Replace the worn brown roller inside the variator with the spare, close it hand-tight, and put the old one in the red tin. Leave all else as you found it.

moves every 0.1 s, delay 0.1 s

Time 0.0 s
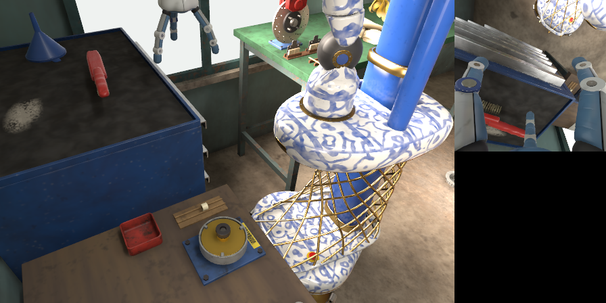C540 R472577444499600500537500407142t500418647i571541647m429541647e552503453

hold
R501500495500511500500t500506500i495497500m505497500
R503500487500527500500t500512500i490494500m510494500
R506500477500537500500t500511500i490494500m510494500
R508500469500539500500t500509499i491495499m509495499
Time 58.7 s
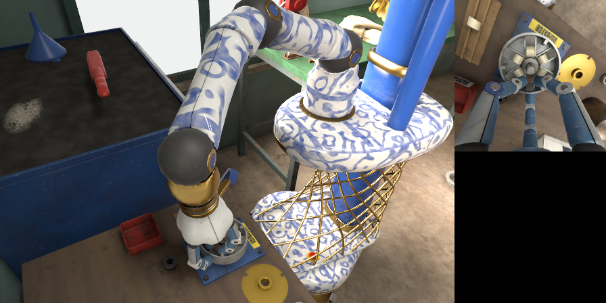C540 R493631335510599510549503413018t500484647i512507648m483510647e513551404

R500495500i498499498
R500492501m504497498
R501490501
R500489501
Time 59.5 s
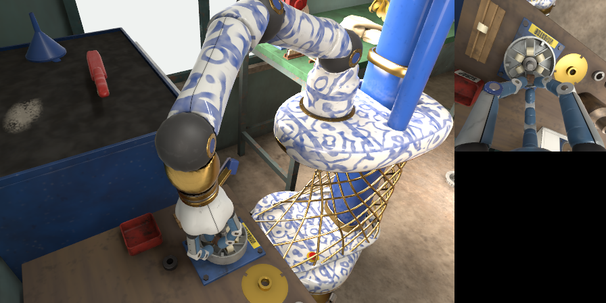C540 R493624335510599510549503413014t500486646i512508647m487507645e514548405

hold
hold
hold
R495494502499498501500
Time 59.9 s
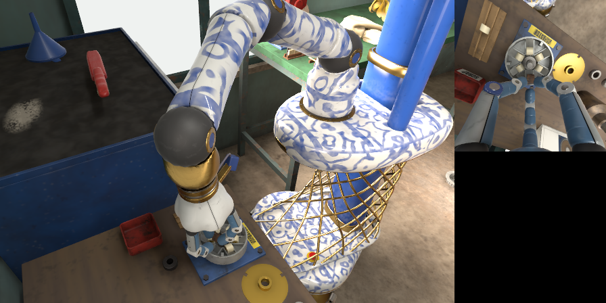C540 R493622335510599510549503413014t500486646i513508646m487507645e514547405

R489489505498496502500
R479490509497495502500
R470494512497494502500
R461498515497494502500
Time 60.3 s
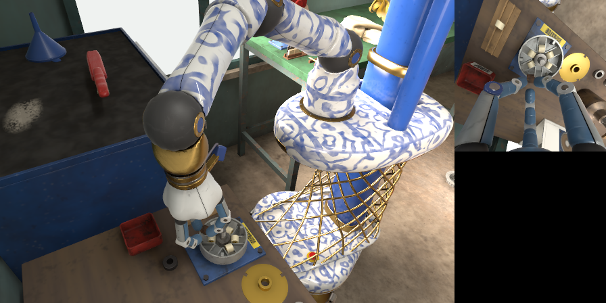C540 R486619338507599507554502416014t500486646i513508646m487507645e513546407

R456500517497494502500
R454500518497494503500
R455501518497495503500
R462507516498495503500
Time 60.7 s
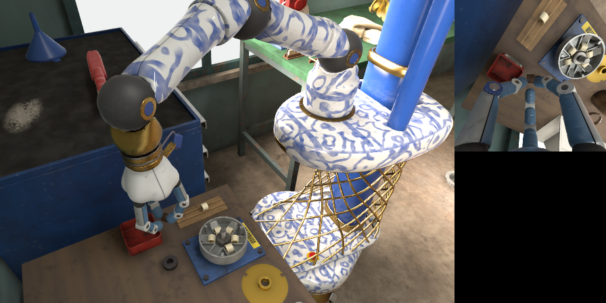C540 R464619347503600502562500421014t500486646i513508646m487507645e507550412

R470512512498494503500
R481516507497495503500
R492516503498496503500
R498510501499497502500
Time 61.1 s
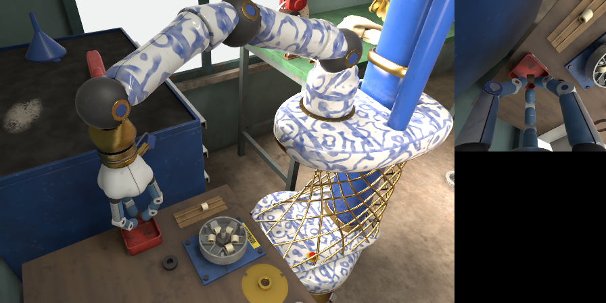C540 R455624350500600500567500426014t500486646i513508646m487507645e504553414

hold
hold
hold
R499509496t500503499i498496499m501500500
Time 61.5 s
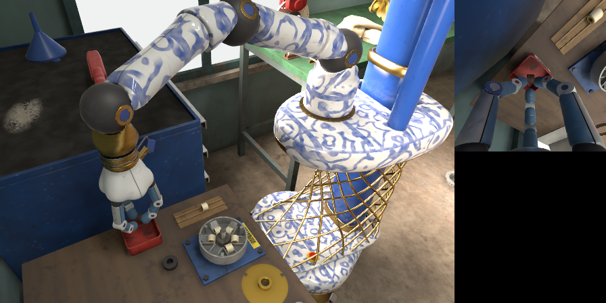C540 R455626350499600499569500427014t500486646i513508646m487507645e504553416

R498517494
R498518495i497495498m502499499
R500514499
R500509500
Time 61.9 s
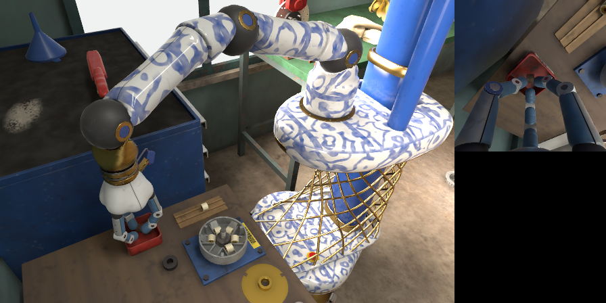C540 R454633348499600499569500427013t500486647i513507647m489506645e503558413

R500507500i497497498
Rt500501499i499499499
Rt500499500i501500500m499501500
Rt500498500i501500500m498501500
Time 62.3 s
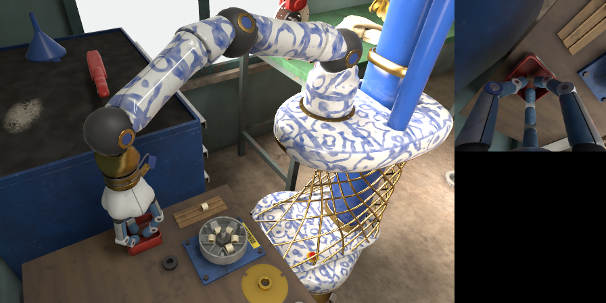C540 R454635348499600499569500427013t500485647i513508647m489506644e503559413

Rt500498500i502501500m497502500
Rt500498500i502501500m497502501
Rt500497500i503502500
Rt500497500m498501501
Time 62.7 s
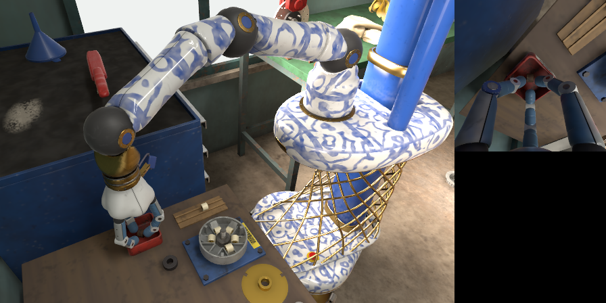C540 R454635348499600499569500427019t500483647i515509647m486508645e503559413

Ri502501500m498501501
Rm498501501
Rm498501501
Rm498501501
Rm498501501
Rm498501501
Rm498501501
R500499500
R500494500m498501501
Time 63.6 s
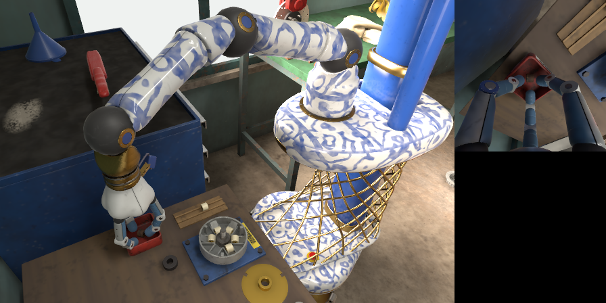C540 R454635348499600499569500427024t500480647i517510647m483510647e503558413

R501487501500499500500t500499500i501500500m498501500
R507481504500493500500e500487510
R515479508500486500500e499479518
R528485515500481499500
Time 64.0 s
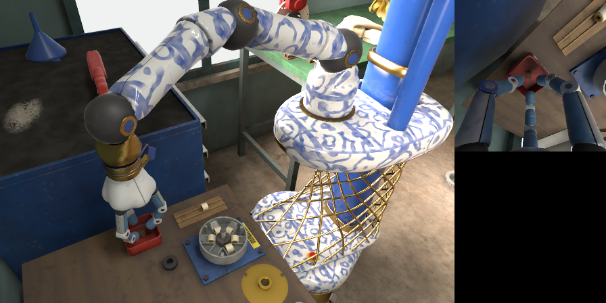C540 R456629349498600499574500433026t500479647i518510647m482511647e503555415

R539493521501479499500
R544497523501478499500
R545499523501477499500
R541501522501477499500
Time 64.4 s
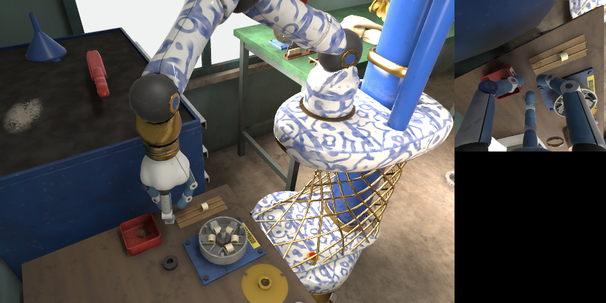C540 R473626358499600499591501460026t500479647i518510647m481511647e505541428

R535502518501478498500
R525506513501479498500
R515509508501482499500e496502509
R507506504500489499500e496504505
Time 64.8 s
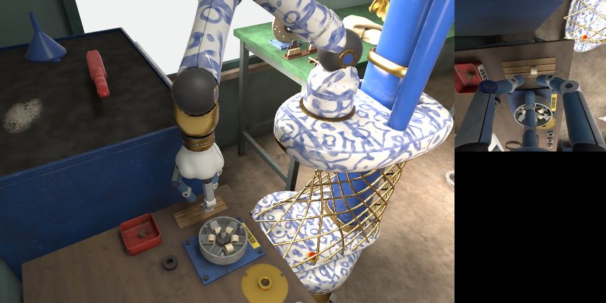C540 R487628365499600500600501494026t500479647i518510647m481511647e508533437

Re498502502
hold
R500500500
R500501500
R500507501500502500500
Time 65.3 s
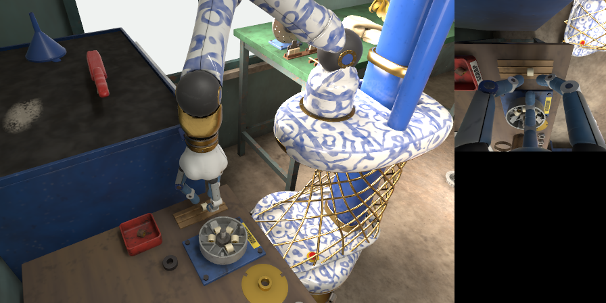C540 R488629365500600500600500497026t500479647i518510647m481511647e507534438

R500513501
R500512500500501500500
R501509500
R501507500
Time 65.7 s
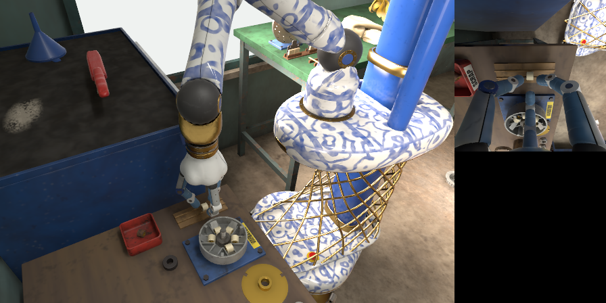C540 R488633366500600500600500495026t500479647i518510647m481511647e506535437

R500505500
hold
hold
hold
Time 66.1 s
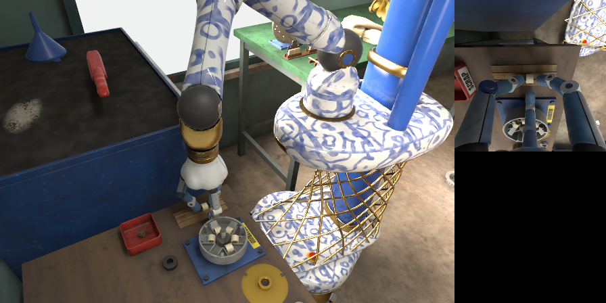C540 R488635366500600500600500495026t500479647i518510647m481511647e506536436

Rt500505500i495498500m504497500
hold
Rt500505500i495497500m505497500
Rt500505500i495497500m505497500
Rt500505500i495497500m505498500
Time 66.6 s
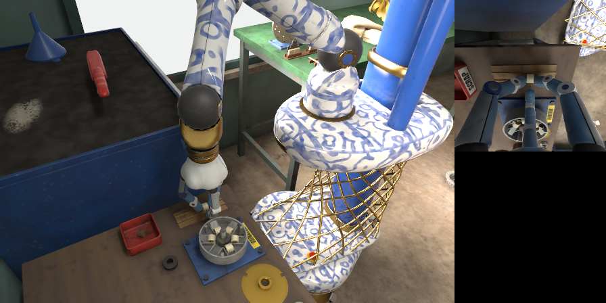C540 R488635366500600500600500495016t500484647i514508647m486508647e506536436

Rt500500499i500499500m505497500
Rt500499499i500499499m505497500
Rm505497499
Rm505497500
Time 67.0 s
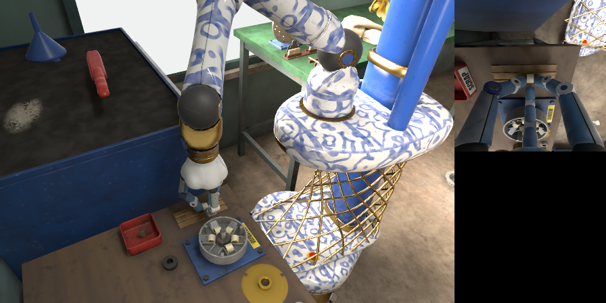C540 R488635366500600500600500495012t500484647i513508647m491505647e506536436

Rt500503499i496497498m503498498
Rt500506498i491495496m506497496
Rt500506497
R500498500t500506498i493494497
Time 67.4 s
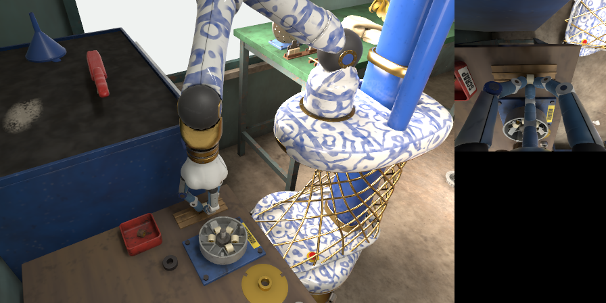C540 R488635366500600500600500495005t500485646i510508647m497501644e506536436

R500494500
R500489500
R500485500i495493496m502499499
R500487500
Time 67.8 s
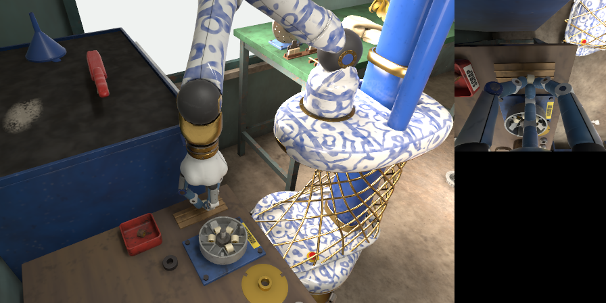C540 R488632366500600500600500495005t500486647i510508647m498501644e506535437

hold
R500498500
hold
hold
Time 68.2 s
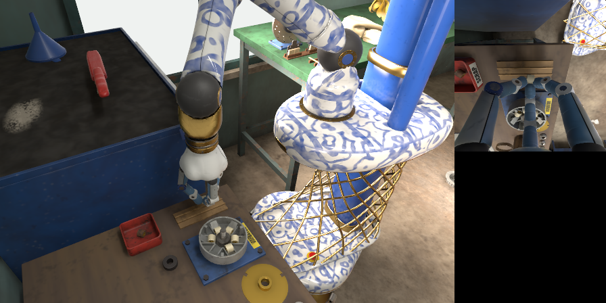C540 R488629366500600500600500495004t500486647i510508647m498501644e507533437

R500490499499508500500
R501479497498516501500t500506497i495492496m501500499
R503475487498522501500
R505477476497527501500
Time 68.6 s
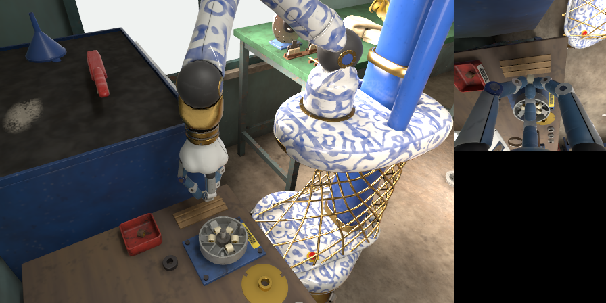C540 R488623364499600498598501479004t500486647i511508647m498501644e510530438

R507486465496530501500
R508494458495531501500
R508500456495530501500e506508469
R508503459495529500500
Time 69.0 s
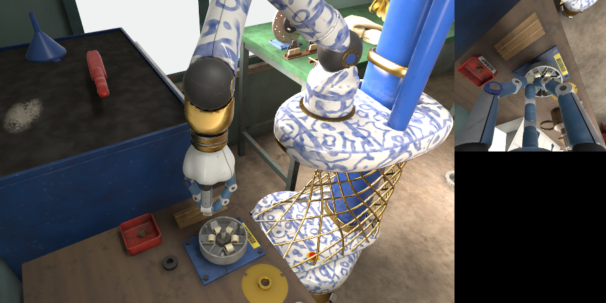C540 R491618348496600493579499438004t500486647i511508647m498501643e515529428

R506509469495526500500i496491496m500500501
R504514481495521500500
R502515491497512500500
R501513498
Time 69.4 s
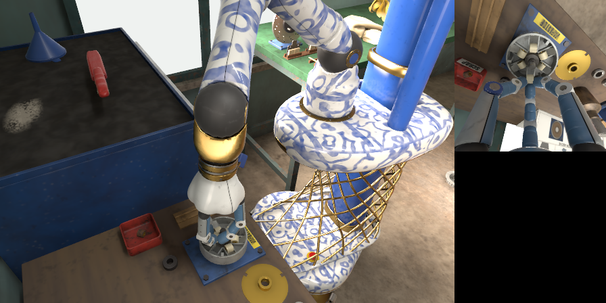C540 R493624336493599489551494414005t500486647i512507647m497501644e517533417

R501507500
R500502501499500500500
hold
hold
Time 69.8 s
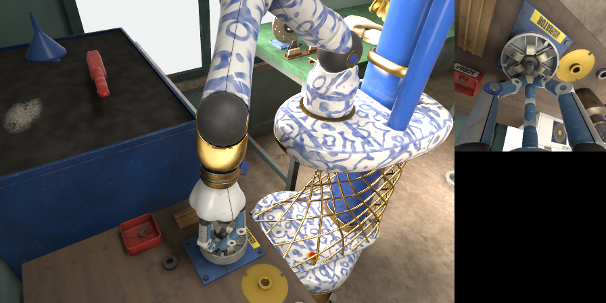C540 R493626336493599488551493414005t500485647i512507647m497501644e516534416

R500502500
R500505499
R500506500
R499504500
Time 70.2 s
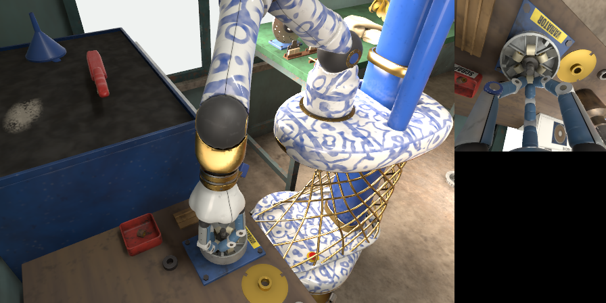C540 R493628336493599488551493414005t500485647i512507647m497501644e516534416

R499503500
R500503500
R500504501
R500503501
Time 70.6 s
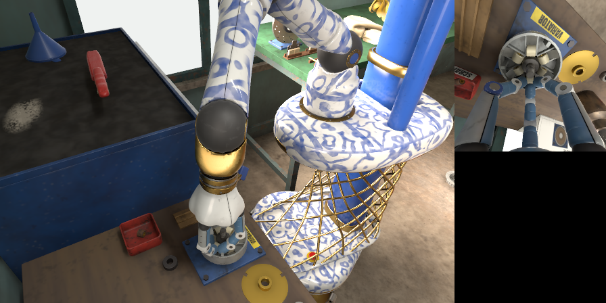C540 R493629336493599488551493414005t500485647i512507647m497501644e515535416

R500502500
hold
hold
Rt500505498i496495498
Rt500502499i499498499
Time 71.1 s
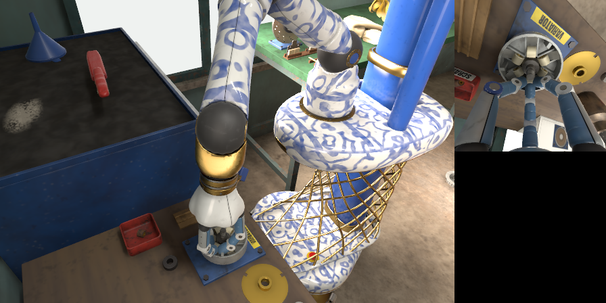C540 R493629336493599488551493414005t500485647i512507647m498501644e515535416

Rt500499500i501500500
Rt500499500i501501500m499501500
Rt500498500i502501500m498501500
Rt500498499i503501500m496502500
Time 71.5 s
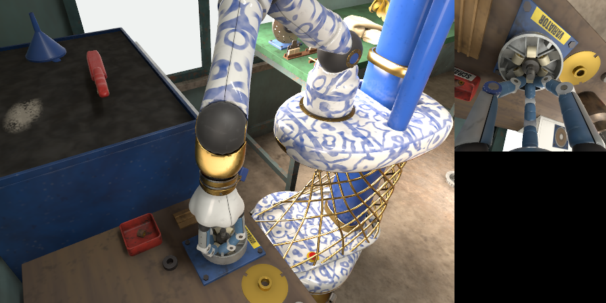C540 R493629336493599488551493414007t500483647i512508647m498501644e515535416

hold
Rt500499500i504501501m496503502
Ri504501501m495503502
R500498500i505501501
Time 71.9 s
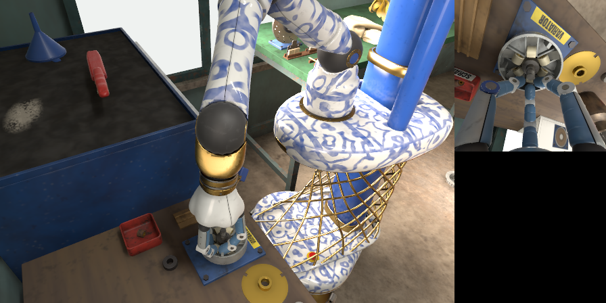C540 R493629336493599488551493414009t500482646i513508646m497502643e515535416

R500496500
R500493500m496503503
R500488500t500497500i505502501m493504502
R500479500t500492500i509505500m487508501
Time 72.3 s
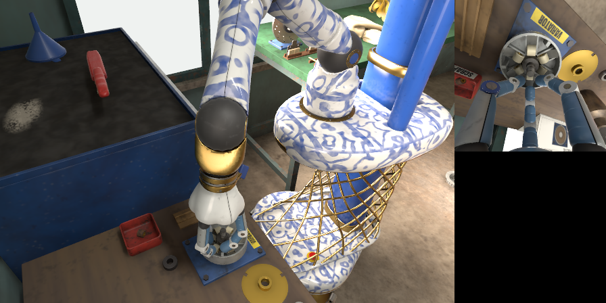C540 R493626336493599488551493414017t500481647i518509647m491505645e516534416

R500474500t500491500i507504500m486508501
R501482500t500495500i504503500
R500494500i501501500
hold
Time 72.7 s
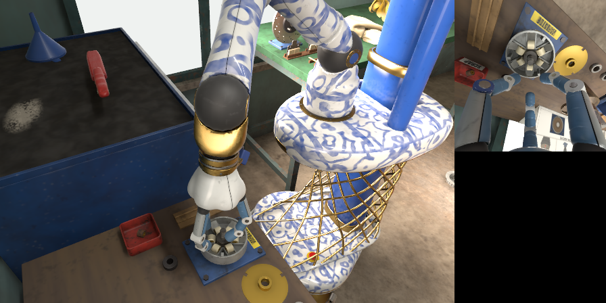C540 R493619336493599488551493414037t500473647i524513647m478512646e518531418

Rm499501500
R501500500
R507500497501503499500
R514500493503507498500
R521500489503508498500
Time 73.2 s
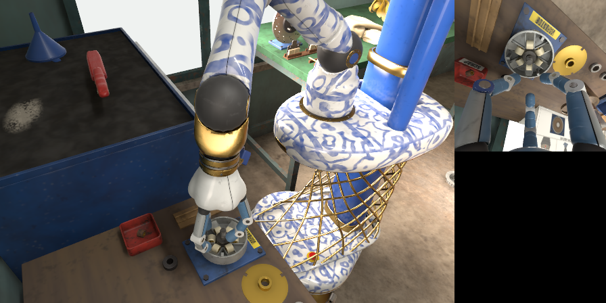C540 R495619335494599489548494413038t500473647i524513647m477513646e519532415

R527500486503508498500
R532501483503508498500
R535504482503508497500
R530511485503508497500
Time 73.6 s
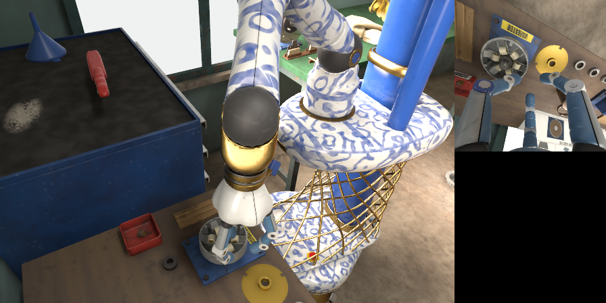C540 R508620328496600495537496407038t500473647i524513647m477513646e524533407

R522517489503508498500e503513483
R513519493502507498500
R505517497502506498500
R501510500
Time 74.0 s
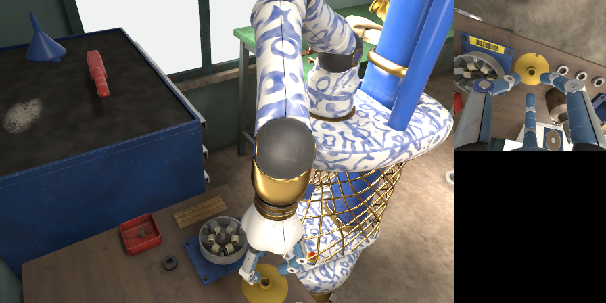C540 R516626324499600499527499404038t500473647i524513647m477513646e525537402

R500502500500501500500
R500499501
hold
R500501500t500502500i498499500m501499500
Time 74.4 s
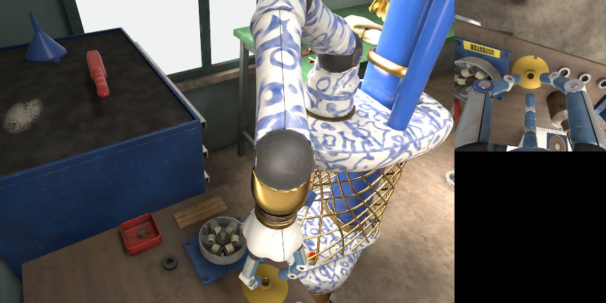C540 R516628324500600500524500403038t500473647i524513647m477513646e525539400

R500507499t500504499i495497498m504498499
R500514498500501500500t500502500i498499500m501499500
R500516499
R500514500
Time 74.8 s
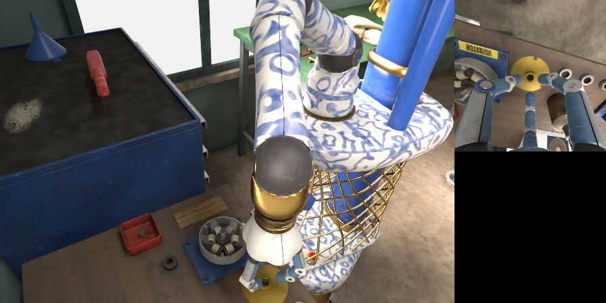C540 R516632324500600500523500403032t500476646i521511646m479512646e524540399

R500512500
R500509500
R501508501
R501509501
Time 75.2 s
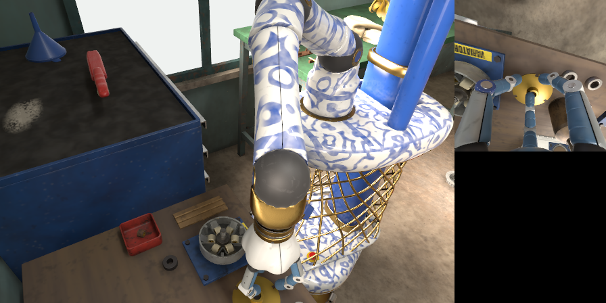C540 R516636323499600499523499403033t500475647i522512647m479511645e524542398

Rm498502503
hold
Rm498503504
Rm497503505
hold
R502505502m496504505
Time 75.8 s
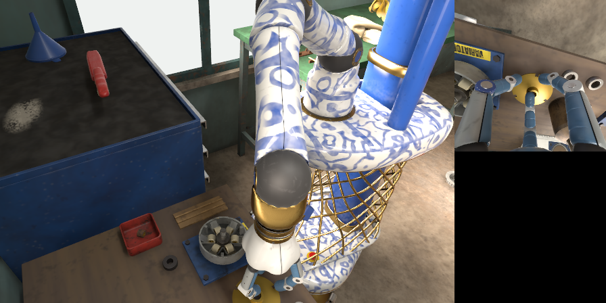C540 R516636323499600498523499403032t500475647i522512647m480511644e524542398

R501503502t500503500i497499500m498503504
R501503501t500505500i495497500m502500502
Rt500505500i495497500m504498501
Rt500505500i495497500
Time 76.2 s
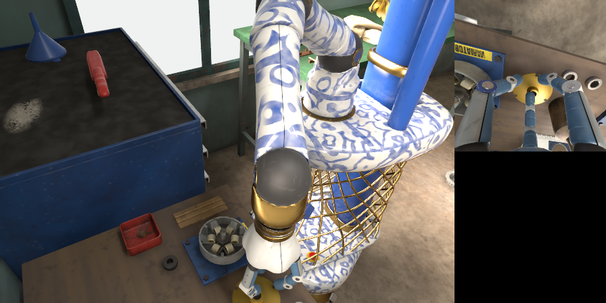C540 R516635323499600499523499403029t500478647i520511647m480511646e524542399

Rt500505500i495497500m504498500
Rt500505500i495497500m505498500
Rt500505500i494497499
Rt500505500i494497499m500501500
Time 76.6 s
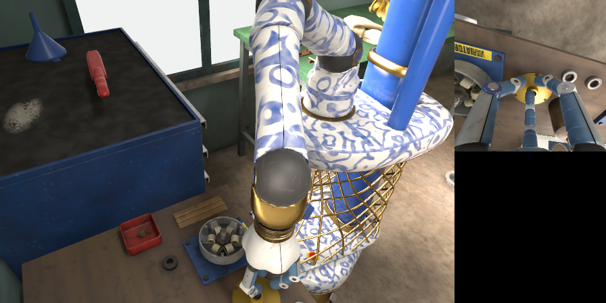C540 R516636323499600499523499403016t500485647i513507647m484509646e524542398

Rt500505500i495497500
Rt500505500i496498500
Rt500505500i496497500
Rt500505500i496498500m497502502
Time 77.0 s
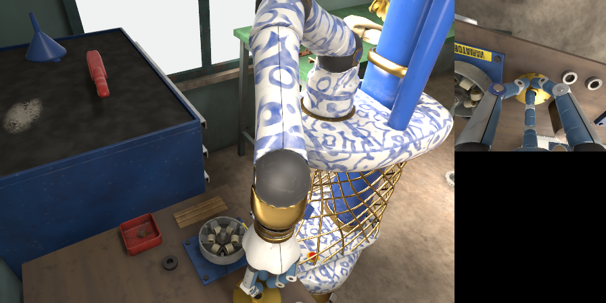C540 R516636323499600499523499403009t500491647i508504647m484509645e524542398

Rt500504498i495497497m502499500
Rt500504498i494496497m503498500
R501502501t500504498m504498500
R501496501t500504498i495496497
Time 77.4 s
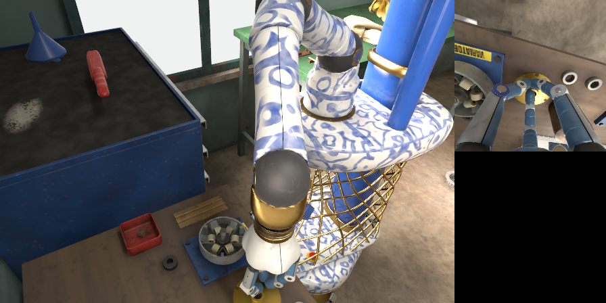C540 R516636323500600499523499403004t500493647i505504647m486508645e524542398

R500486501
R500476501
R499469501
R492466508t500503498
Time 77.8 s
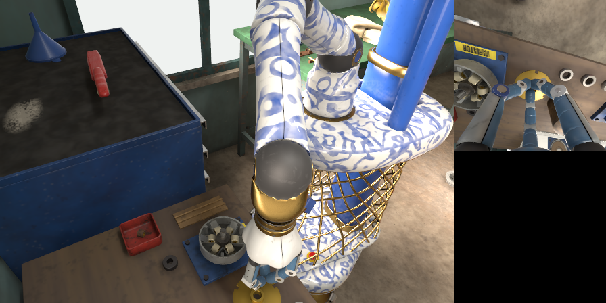C540 R516630323500600500523500403002t500494647i505505647m488507645e525540400

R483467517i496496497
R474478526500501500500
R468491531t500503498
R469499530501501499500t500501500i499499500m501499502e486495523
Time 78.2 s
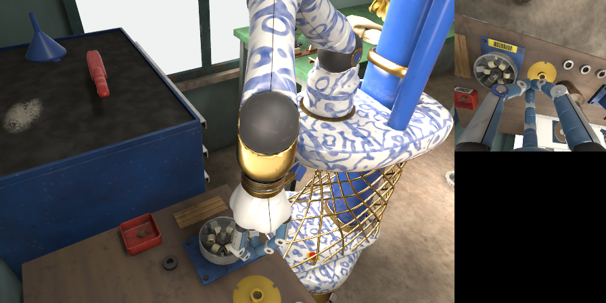C540 R509617330500600499522499403002t500494646i505505647m488507645e524532408

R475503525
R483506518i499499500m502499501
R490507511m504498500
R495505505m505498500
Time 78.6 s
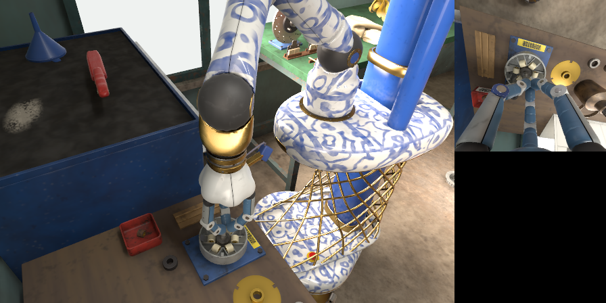C540 R498618341500600500522500402003t500493647i506505648m489506647e520530416

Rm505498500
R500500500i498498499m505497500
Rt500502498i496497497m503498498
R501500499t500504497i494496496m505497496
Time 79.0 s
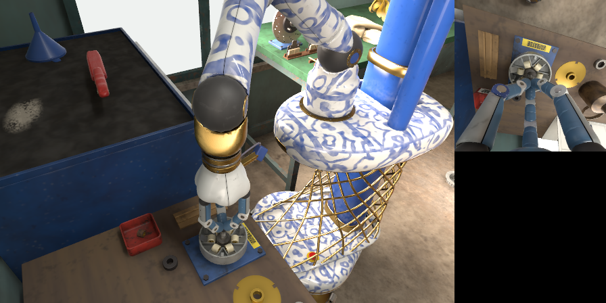C540 R497620343500600500522500402000t500493647i506505648m492504648e519531416

R504500493t500498499i500499498m500501498
R509500485500499500500t500487501i511506500m491506500
R514500476500498500500t500481500i517509500m485509500
R518500470500498501500t500484500i516509500
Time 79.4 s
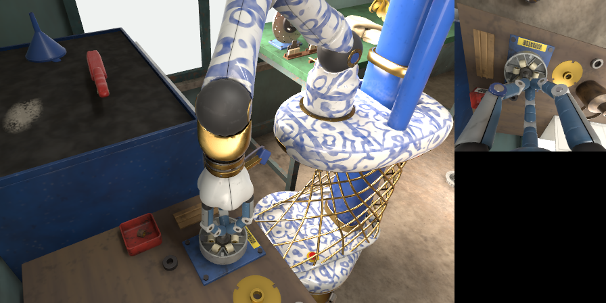C540 R499620339501600500522500402005t500489647i508505646m491505646e519532414

R522502464500498501500i510505500m491505500
R524504461499498500500
R520513467499498500500
R514521476499498500500
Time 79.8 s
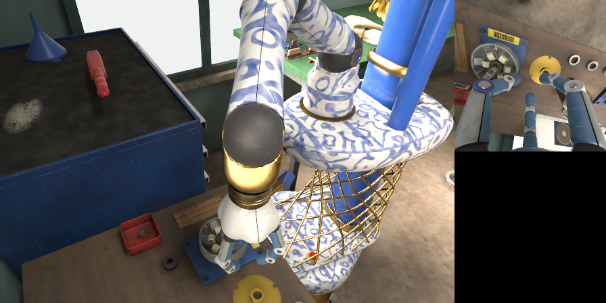C540 R509621322500600500526500403038t500473647i523513647m477513646e525541398

R508523487499498500500
R503519495
R501511499
R500503500500499500500
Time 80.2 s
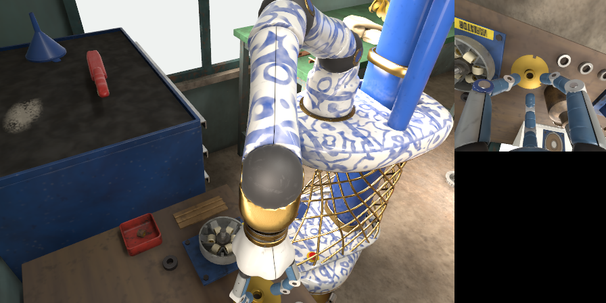C540 R512630317500600500528500404039t500473647i524514647m477513646e525546395

hold
hold
R500508501t500502500i498499500m502499500
R500515501t500503499i495497499m504498499
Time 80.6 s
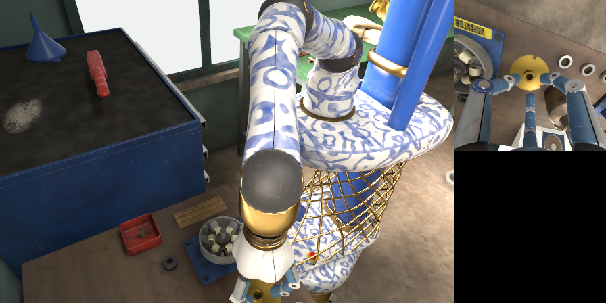C540 R512631317500600500529500404039t500473647i523514647m477513646e525547394

R500515501t500502500i498499500m501499500
R500511501t500503499i496498498m504498498
R500508501t500500501i501501500m499500500
R500506500m499501501e497504501
